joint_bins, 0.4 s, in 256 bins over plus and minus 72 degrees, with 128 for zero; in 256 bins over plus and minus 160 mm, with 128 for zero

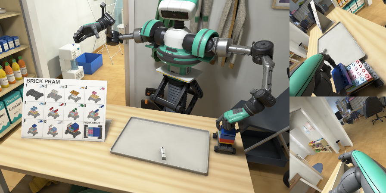R joints 65 62 -33 121 -134 66 -60, 569 -209 436, 65 68 -34, 71 -70 -3, 96, tips 15 -12 123, 21 106 124, 4 106 125, -13 107 122, -28 104 102. L joints 36 100 -52 80 142 -68 -91, 363 542 109, 0 -1 -100, -52 86 -1, 40, tips 16 -10 116, 15 -83 116, 6 -45 63, -10 -43 56, -22 -42 50. Torso joints 294. Camera 1230 801 732, -65 -58 -48, -67 74 2

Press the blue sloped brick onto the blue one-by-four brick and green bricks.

128 128 128 128 128 128 128 255 128 128 128 128 128 128 128 128 128 128 128 128 128 128 128 128 128 128 128 128 128 128 65 128 128 128 128 128 128 128 128 128 128 128 128 128 128 128 128
